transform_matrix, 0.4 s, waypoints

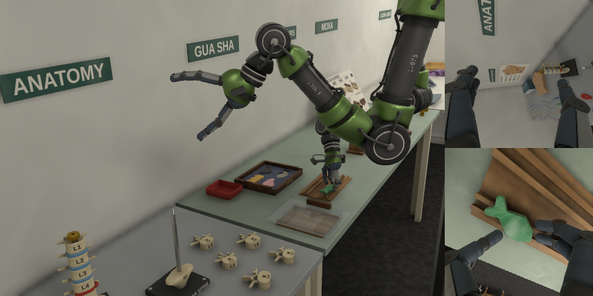R 293 -286 22, 0 0 -100, 38 -92 0, 47, tips 0 -33 129, 12 32 131, -12 32 131. L 570 372 504, 91 28 -32, -30 -10 -95, 126, tips 0 75 145, 12 -74 147, -12 -74 147. Base. Camera 196 1210 722, 32 -89 -33, -95 -32 -6
right matrix: 0.924 0.382 0.003 0.293 0.382 -0.924 0.003 -0.286 0.004 -0.002 -1.000 0.022; gripper: 0.047; thumb: 0.000 -0.033 0.129; index: 0.012 0.032 0.131; middle: -0.012 0.032 0.131
left matrix: 0.293 -0.301 0.907 0.570 -0.956 -0.097 0.276 0.372 0.005 -0.949 -0.317 0.504; gripper: 0.126; thumb: 0.000 0.075 0.145; index: 0.012 -0.074 0.147; middle: -0.012 -0.074 0.147
base: 0.000 0.000 0.000

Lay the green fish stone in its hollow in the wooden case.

right matrix: 0.924 0.382 0.003 0.293 0.382 -0.924 0.003 -0.286 0.004 -0.002 -1.000 0.021; gripper: 0.038; thumb: 0.000 -0.028 0.130; index: 0.012 0.028 0.131; middle: -0.012 0.027 0.131
